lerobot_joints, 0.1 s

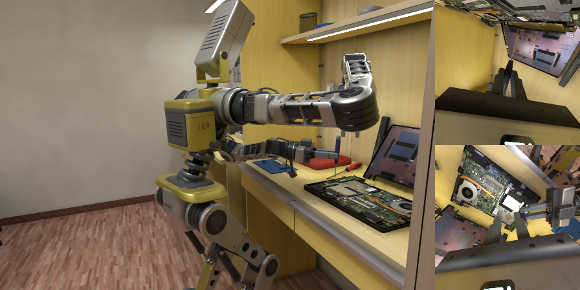R joints 86 94 -61 125 105 -110 6, 280 -388 219, 0 0 -100, -46 89 0, 28. L joints 37 -14 -87 93 -28 -39 60, 290 -333 137, 46 -89 -5, 89 46 3, 15. Torso joints 311. Base. Camera -572 -837 399, 58 78 -22, 80 -60 -5
{"right_j1.pos": 85.8, "right_j2.pos": 94.5, "right_j3.pos": -60.9, "right_j4.pos": 125.1, "right_j5.pos": 105.3, "right_j6.pos": -109.9, "right_j7.pos": 6.3, "right_grip.pos": 26, "left_j1.pos": 36.5, "left_j2.pos": -13.5, "left_j3.pos": -86.9, "left_j4.pos": 93.3, "left_j5.pos": -28.2, "left_j6.pos": -38.9, "left_j7.pos": 59.9, "left_grip.pos": 13, "t1.pos": 311.0, "forward.pos": 0.0, "left.pos": 0.0, "turn_left.pos": 0.0}

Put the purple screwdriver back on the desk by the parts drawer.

{"right_j1.pos": 90.7, "right_j2.pos": 101.6, "right_j3.pos": -69.7, "right_j4.pos": 123.0, "right_j5.pos": 101.7, "right_j6.pos": -107.6, "right_j7.pos": -4.0, "right_grip.pos": 26, "left_j1.pos": 44.3, "left_j2.pos": -13.6, "left_j3.pos": -90.4, "left_j4.pos": 98.3, "left_j5.pos": -13.6, "left_j6.pos": -50.8, "left_j7.pos": 52.4, "left_grip.pos": 0, "t1.pos": 311.7, "forward.pos": 0.0, "left.pos": 0.0, "turn_left.pos": 0.0}
